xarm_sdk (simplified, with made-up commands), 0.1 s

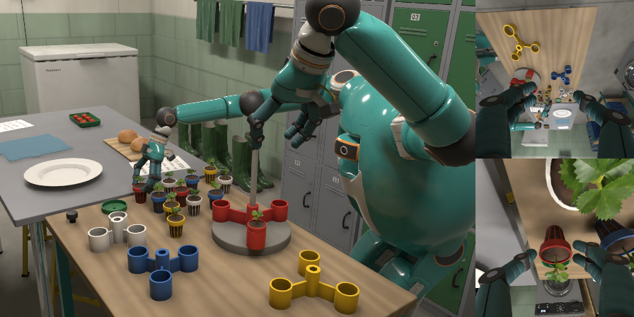R 742 -226 59, 36 26 -89, -56 83 2, 56, tips 0 -37 146, 12 36 147, -12 36 146. L 458 464 443, 19 -39 -90, 91 41 1, 57, tips 0 38 146, 12 -37 147, -12 -37 147. Base. Camera 616 1172 675, -13 -93 -35, -99 12 3
right.set_servo_cartesian([742.5, -226.4, 58.5, 178.9, 26.6, -146.5])
right.set_gripper_position(375)
right.move_thumb(0.0, -36.9, 145.6)
right.move_index(11.5, 35.7, 146.7)
right.move_middle(-11.5, 36.0, 146.2)
left.set_servo_cartesian([457.7, 464.2, 442.6, 179.5, 25.6, 114.3])
left.set_gripper_position(384)
left.move_thumb(0.0, 37.5, 145.7)
left.move_index(11.5, -36.6, 146.9)
left.move_middle(-11.5, -36.5, 146.9)
base.move(0.0, 0.0, 0.0)

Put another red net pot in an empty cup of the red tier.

right.set_servo_cartesian([742.4, -226.4, 58.5, 178.9, 26.6, -146.5])
right.set_gripper_position(310)
right.move_thumb(0.0, -32.5, 145.6)
right.move_index(11.5, 31.4, 146.7)
right.move_middle(-11.5, 32.0, 147.2)
left.set_servo_cartesian([457.8, 464.2, 442.4, 179.5, 25.6, 114.3])
left.set_gripper_position(388)
left.move_thumb(0.0, 37.4, 145.7)
base.move(0.0, -0.2, 0.0)
